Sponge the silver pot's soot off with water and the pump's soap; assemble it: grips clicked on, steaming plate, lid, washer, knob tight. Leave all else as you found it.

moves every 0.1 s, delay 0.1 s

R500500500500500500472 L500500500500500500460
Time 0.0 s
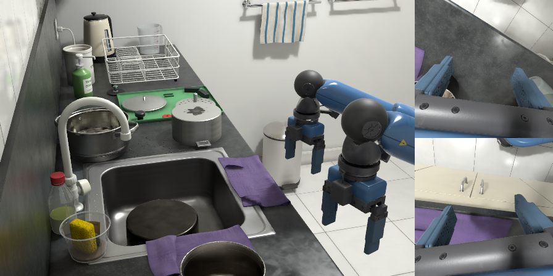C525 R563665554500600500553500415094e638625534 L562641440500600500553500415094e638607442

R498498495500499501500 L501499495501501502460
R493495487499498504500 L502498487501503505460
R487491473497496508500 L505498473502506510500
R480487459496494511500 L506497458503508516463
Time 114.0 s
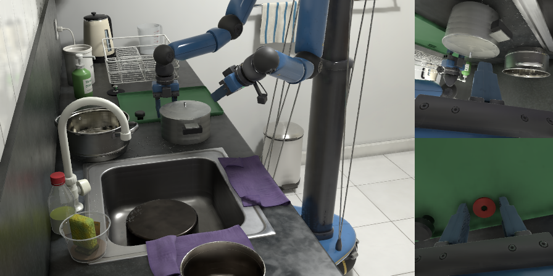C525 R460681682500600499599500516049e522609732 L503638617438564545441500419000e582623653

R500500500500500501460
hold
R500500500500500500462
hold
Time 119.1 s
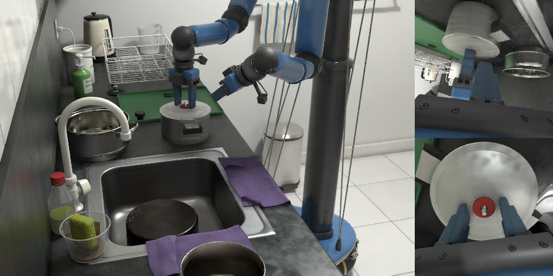C525 R479656645500600500582500443049e524598711 L503638617438564545441500419000e582623653

R500496500
R499491501
R494486505500497500503
R485483511500491500500
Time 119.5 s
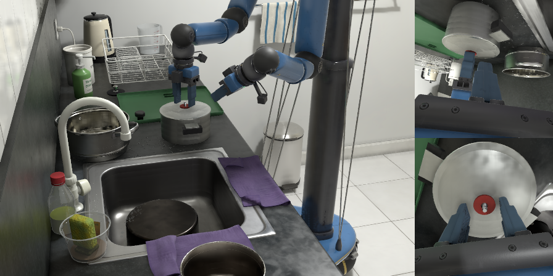C525 R478653645500600500583500444049e524598711 L503638617438564545441500419000e582623653

R473485519500486500500
R462492527500481500500
R456497531500478500500
R454499533500477500500
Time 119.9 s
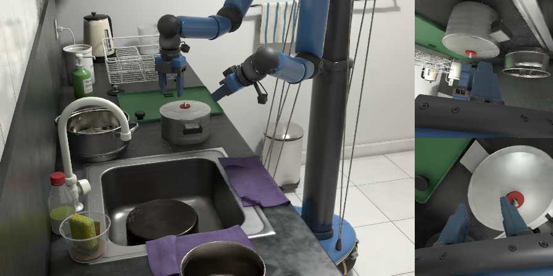C525 R465648655500600499594500466052e519597714 L503638617438564545441500419000e582623653

R455503532500477500500
R458510530500477500500
R462518526500477501500
R468527523500478501500
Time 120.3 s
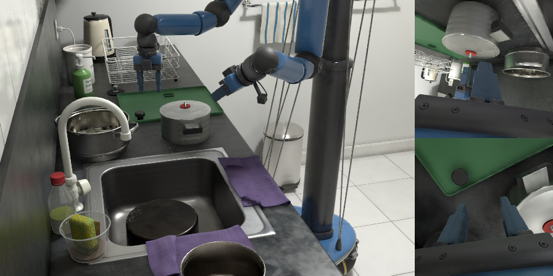C525 R446651669501600499600499500052e508593720 L503638617438564545441500419000e582623653

R476528518500481501500
R484522511500487501500
R491513505500493501500
hold
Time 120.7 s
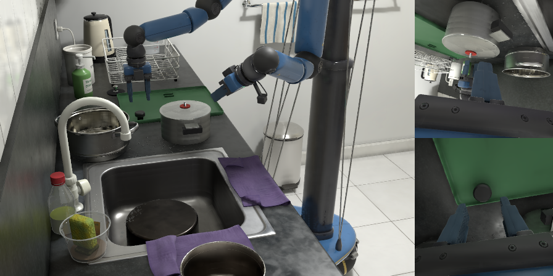C525 R436662676501600499597500525052e500587721 L503638617438564545441500419000e582623653

R500500500
hold
R501500500
L500499500
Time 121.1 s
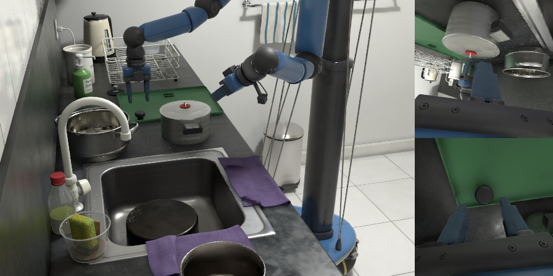C525 R436663676500600499597500526052e500586721 L503638617438564545441500419000e582623653

R500499500e501506500 Le499504499
Re502513501 L500499500e498509497
Re503518502 Le497514496
Re502520501 Le497516495
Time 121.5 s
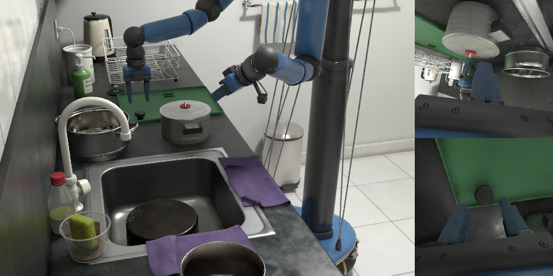C525 R436663676500600499597500526052e500589721 L503638617438564545441500419000e581625653

Re502520501 Le496517495
Re501518501 Le496516494
R500500500e501515500 L500500500e497513495
Re500510500 Le498510496
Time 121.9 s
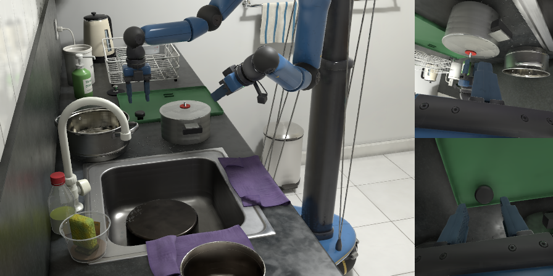C525 R436663676500600499597500526052e501598722 L503638617438564545441500419000e580632651

hold
hold
hold
hold
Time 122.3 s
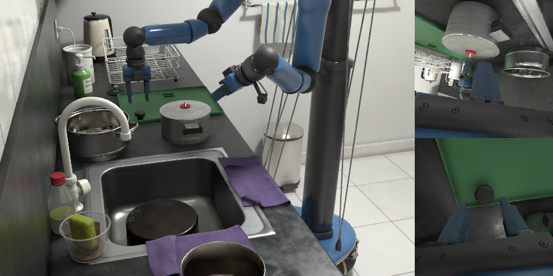C525 R436663676500600499597500526052e501600722 L503638617438564545441500419000e579635650

hold
R500504500
R500510501
R501515501501500500500
R501519501
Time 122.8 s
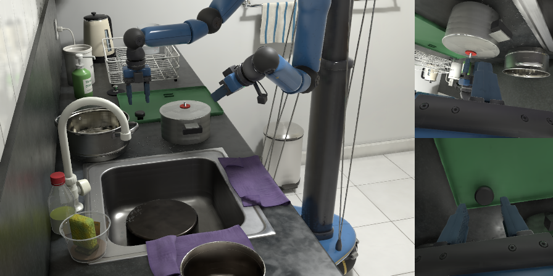C525 R436665676500600499597500526052e501600722 L503638617438564545441500419000e579635650

R501519500
R500517501
R500514500
R500512500
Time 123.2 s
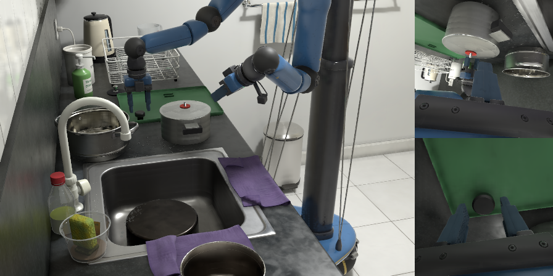C525 R436673677500600500597500526052e500598721 L503638617438564545441500419000e579635650

R500509500
R500505500500500500460
R500502500500500500460
R500500500500500500460
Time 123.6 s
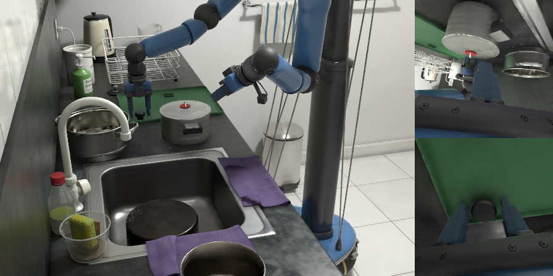C525 R436677676500600500597500526052e499596720 L503638617438564545441500419000e579635650

hold
R500500500500500500462
hold
R501499500
